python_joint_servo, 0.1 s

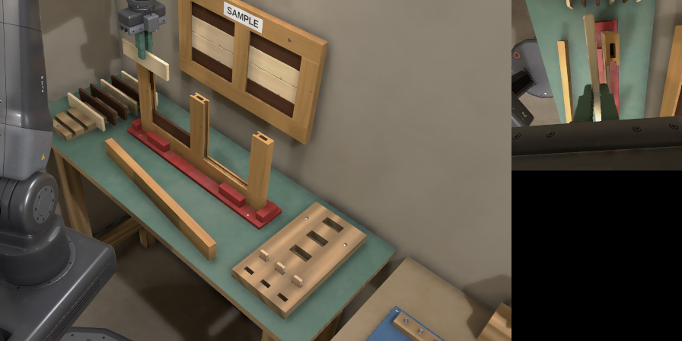R joints -12 29 72 0 78 -59, 573 39 304, 0 0 -100, 94 -33 0, 9. Torso joints 471. Base. Camera -413 -644 973, 70 25 -66, 40 -91 8
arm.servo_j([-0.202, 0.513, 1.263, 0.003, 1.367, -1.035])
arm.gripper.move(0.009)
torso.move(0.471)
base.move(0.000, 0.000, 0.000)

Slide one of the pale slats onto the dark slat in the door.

arm.servo_j([-0.113, 0.514, 1.233, -0.001, 1.398, -1.123])
arm.gripper.move(0.000)
